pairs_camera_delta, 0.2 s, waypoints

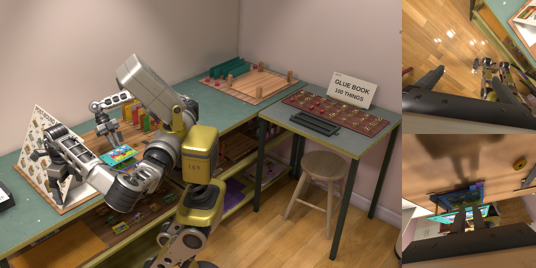R -412 55 1968, 46 89 2, 71 -39 59, 16. L -429 181 1320, 1 84 54, 26 -52 81, 110. Base. Camera 1185, -1 -84 -54

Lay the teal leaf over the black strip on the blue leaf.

R: position x=+0 y=-1 z=+1 rotation rx=+0.1 ry=+0.0 rz=+0.1 grip=-2 | base forward=+0 left=+0 turn_left=+0.0
